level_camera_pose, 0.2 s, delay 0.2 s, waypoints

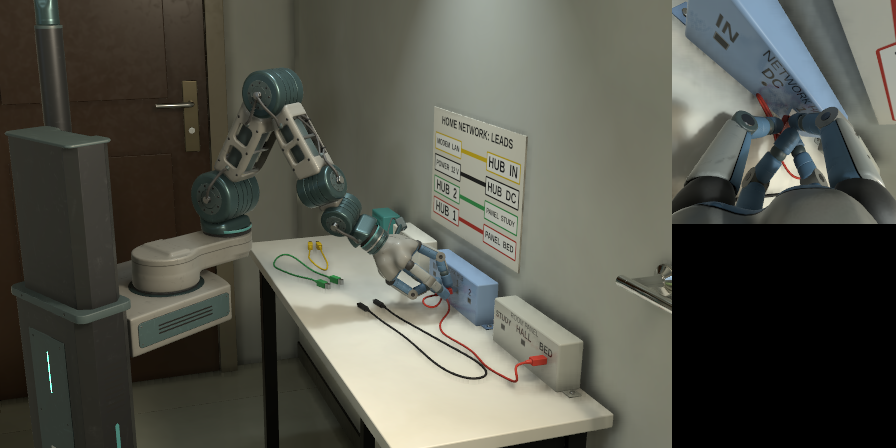R 213 614 1636, 78 63 -2, 16 -22 -96, 10, tips 0 -15 157, 22 0 158, 0 14 162, 12 0 137. Base. Camera 666, 0 28 96, 100 0 0
R553654659578563498516478404010t500500500i500500500m500500500r500500500 B500500500

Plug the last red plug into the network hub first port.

R555655659578563498515478404000t500507497i500500501m500486494
